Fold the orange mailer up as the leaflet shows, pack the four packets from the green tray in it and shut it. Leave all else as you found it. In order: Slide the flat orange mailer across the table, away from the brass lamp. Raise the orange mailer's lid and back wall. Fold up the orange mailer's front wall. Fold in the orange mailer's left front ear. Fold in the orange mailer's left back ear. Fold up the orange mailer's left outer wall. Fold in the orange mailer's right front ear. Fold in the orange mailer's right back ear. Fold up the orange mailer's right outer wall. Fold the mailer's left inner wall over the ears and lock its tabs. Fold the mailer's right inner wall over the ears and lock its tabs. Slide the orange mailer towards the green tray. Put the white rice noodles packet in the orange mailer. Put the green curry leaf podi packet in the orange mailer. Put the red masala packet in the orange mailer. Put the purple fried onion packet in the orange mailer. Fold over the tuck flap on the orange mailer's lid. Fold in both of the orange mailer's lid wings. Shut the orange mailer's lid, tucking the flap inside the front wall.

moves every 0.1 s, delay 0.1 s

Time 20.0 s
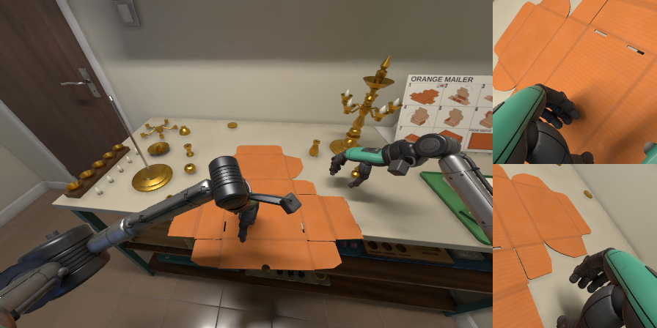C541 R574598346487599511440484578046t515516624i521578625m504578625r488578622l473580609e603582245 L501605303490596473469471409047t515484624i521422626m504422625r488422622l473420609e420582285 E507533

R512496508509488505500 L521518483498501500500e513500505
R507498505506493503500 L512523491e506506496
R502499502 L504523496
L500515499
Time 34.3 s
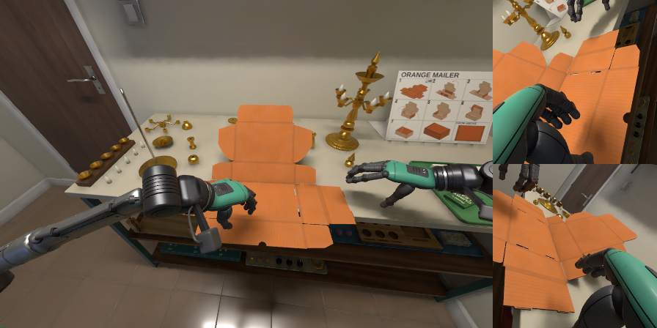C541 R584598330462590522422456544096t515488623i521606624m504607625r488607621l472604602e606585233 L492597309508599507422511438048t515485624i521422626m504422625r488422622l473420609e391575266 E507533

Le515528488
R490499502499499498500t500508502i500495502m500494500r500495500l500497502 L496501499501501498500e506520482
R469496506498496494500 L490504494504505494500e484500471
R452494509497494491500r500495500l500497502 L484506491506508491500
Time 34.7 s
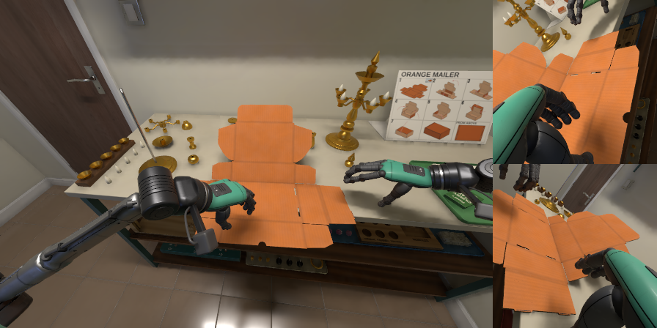C541 R578597331465592519419460543094t515493624i521602625m504602625r488603622l472602603e605584235 L490598308513599509421515441048t515485624i521422626m504422625r488422622l473420609e391582257 E507533

R447493509497493490500t500504501m500500501r500496500l500497502 L482506490506509490500
R447494509496493490500t500509501i500496501m500499500 L483507491506509490500
R448494510496493491500t499500500i500497500m500497500 L485507490506508489500
R448494511497493491500t500505501i500498501m500498500 L485507489506507489500
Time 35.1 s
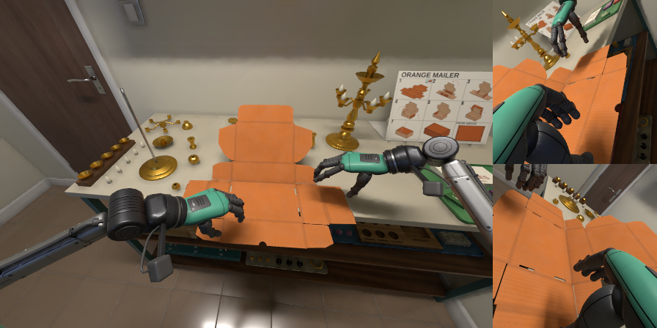C541 R553595335479597509409477535085t515499625i521598626m504600625r488599622l472599605e601583247 L483601303532594516418535455048t515485624i521422626m504422625r488422622l473420609e377565244 E507533

R447494510497493491500t500495499i500502499m500499500 L487508488506507489500
R450494509497494491500t500501500i500501500m500499500 L488510491506505489500
R456495508497494492500t500508501i500496501m500497500 L492511494506501490500
R460496508498495493500t500497500i500500499m500499500 L497511494505500490500e502479510
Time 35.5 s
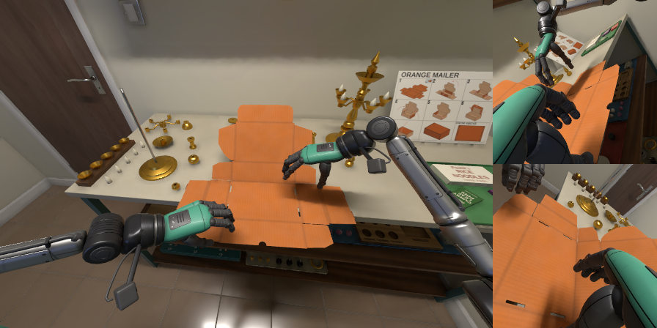C541 R535593339490599504404490527084t515500625i521599626m504598626r488599622l472599605e592580262 L479605300545587521421549463048t515485624i521422626m504422625r488422622l473420609e371540246 E507533

R466503506498496494500t500495499i500500499 L497512495505498491500e500506495
R473512504499496495500 L502513495505497492500e500533479
R478518503499497496500 L507512494505496491500
R486531501 L510515495505494490500
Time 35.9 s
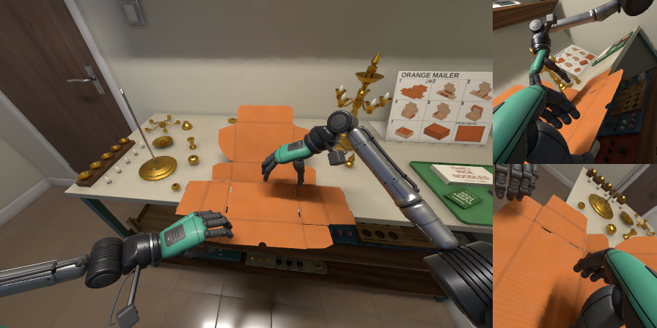C541 R522600341499600500402499522088t515495624i521599625m504598626r488599622l472599605e584579270 L481611298556577531432564465048t515485624i521422626m504422625r488422622l473420609e371551240 E507533

R495542501 L510517498505493490500
R501541500500499500500 L513517502505493491500
R501531500 L515513507504493492500
R500517499501500500500 L517507515503494494500
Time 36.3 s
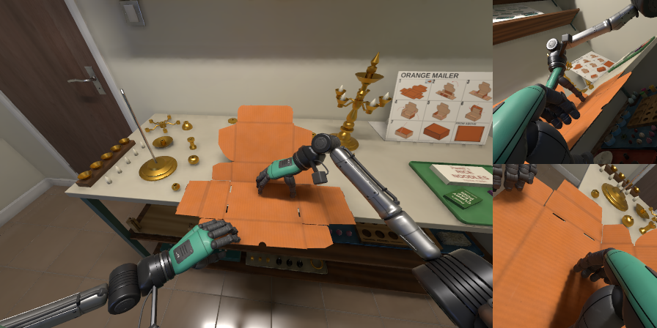C541 R521613342498600500402498521088t515495624i521599625m504597625r488599622l472599605e581584267 L486617299561568541444574463048t515485624i521422626m504422625r488422622l473420609e377570231 E507533

L518500523502496497500
Rt501501500m500502501 L514486521497497503500
L508472514492498510500
Rt501502500m500503501 L504467509490498513500
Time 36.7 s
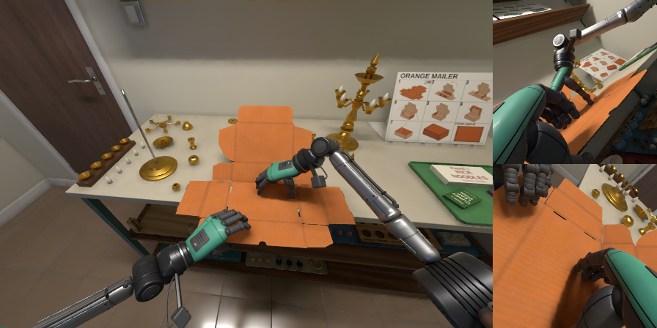C541 R521613342498600502402498521089t515493624i521599625m504597624r488599622l472599605e582584267 L492612307557572541442570457051t516488624i521422626m504422625r488422622l473420609e385582227 E507533

Rt501503501m500504501 L502470510490498514500t498496500
Rm500504502 L501476514490498514500t498494500
Rt502503501 L501481517490498514500t498493500
Rm501504502 L500485520490496513500t498493499
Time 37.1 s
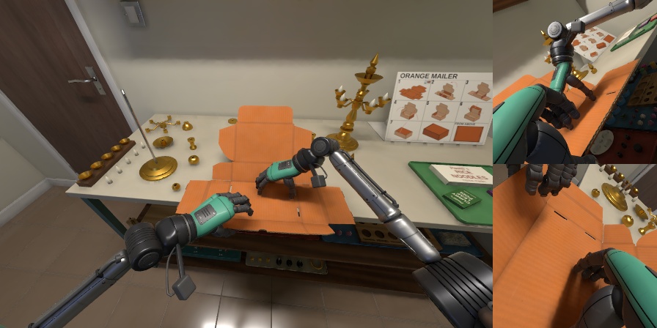C541 R521613342498600502402498522088t515495624i521599625m504598625r488599622l472599605e582584267 L492602312539587531432550447051t516487625i521422626m504422625r488422622l473420609e395593231 E507533

L500487522490493511500t497493499
L499490524492489508500t497493499
L498493525494485506500t497493499
L498496526495484505500
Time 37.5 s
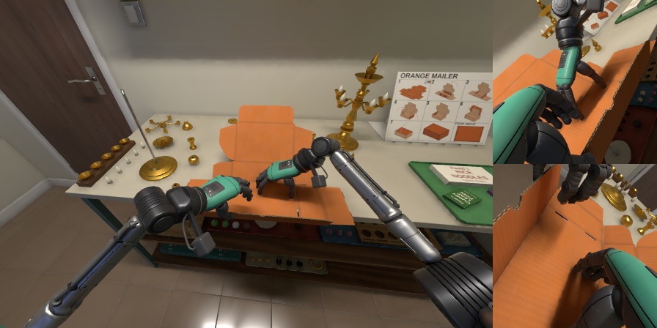C541 R521613342498600502402498522088t515496624i521599625m503599625r488599622l472599605e582584267 L492599321524594524436534431049t517486625i521422626m504422625r488422622l473420609e406598245 E507533

L499499528495485505500t496493499
L499506531493487506500
Rm503503500 L498513533492488506500t495493499
Rt501500500 L497519531494490505500
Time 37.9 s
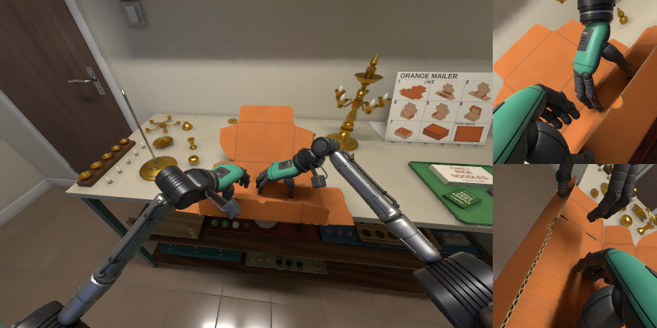C541 R521613343498600502402498522087t515496625i521599625m503599625r488599622l472599605e582584267 L491601334512598518450522416046t516483624i521422626m504422625r488422622l473420609e416600257 E507533

L497522525496492503500
R501511498 L498516514t495497500
Rt501499500 L498510505
Rm502501501 L497501492500503501500
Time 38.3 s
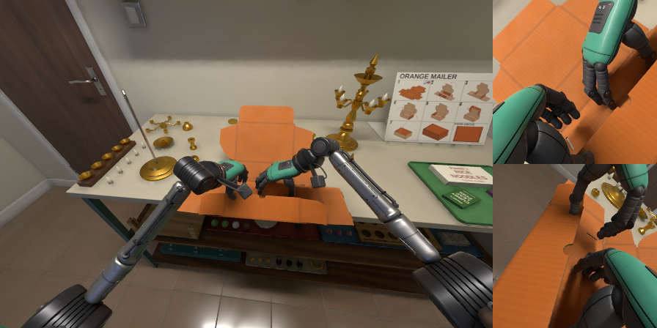C541 R521613343499600502402498522088t514496624i521599625m504601625r488599622l472599605e582584268 L490605339508599515456517412046t516483624i521422626m504422625r488422622l473420609e420600261 E507533

Rt503499500m502500501 L495491479499508501500
Rt503499500m502500501 L492487471497512502500t495498500
L488491469495513504500
Rm500500501 L482500473494514505500t499501500
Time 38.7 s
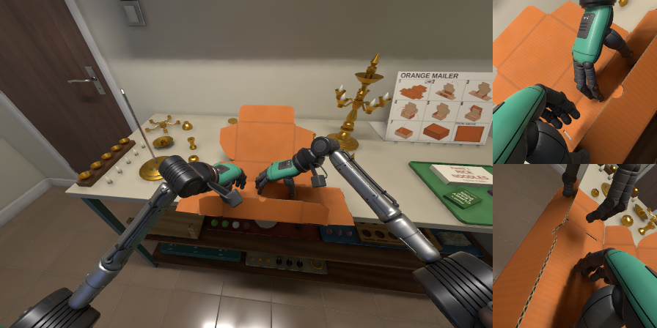C541 R521613342498600502402498522089t515495624i521599625m505600625r488599622l472599605e582584267 L487600328506599510444511418043t511480624i521422626m504422625r488422622l473420609e414599258 E507533

Rt502499500 L476507477493514505500t500502500
L470512480492513505500t501502500
Rm500499501 L468515482493512506500t503503500e475491483
Rm500499502 L478511489495508504500
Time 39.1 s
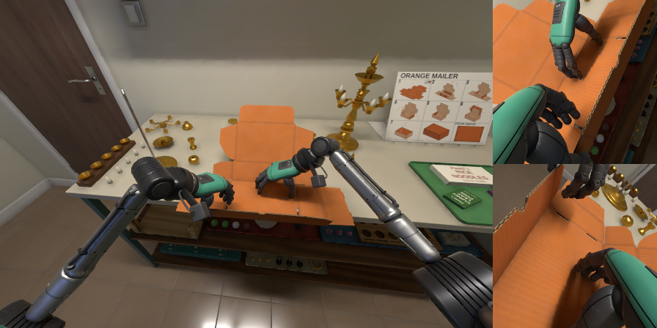C541 R521613342498600502402498521089t515495624i521599625m505599625r488599622l472599605e582584267 L473605318498600499428498430046t513483624i521422626m504422625r488422622l473420609e403595252 E507533

Rm499499502 L492505496t503502500
hold
hold
hold
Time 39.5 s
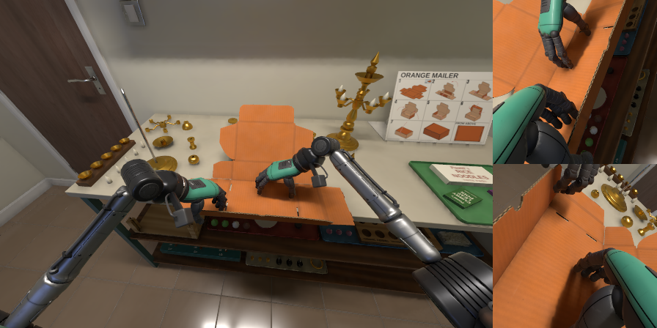C541 R521613342498600502402497521089t515495624i521599625m504599626r488599622l472599605e582584267 L472605317498600498428497431047t515484624i521422626m504422625r488422622l473420609e401594251 E507533

hold
hold
L501501502
hold
Rt502500501m499499501
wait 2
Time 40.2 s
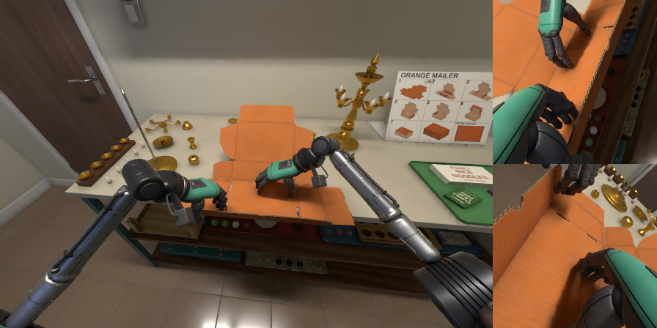C541 R521613342498600502402497521089t515495625i521599625m504599626r488599622l472599605e582584267 L472606317498600498428497431047t515484624i521422626m504422625r488422622l473420609e402594251 E507533

Rt501499500i500499501 L499498520498499502500
Rt501505501i500496501m500498500 L500495538496496504500
Rt501511502i499493501m501497500 L508491542497491503500
Rt501519502i499490501m500495500 L517490536500486500500
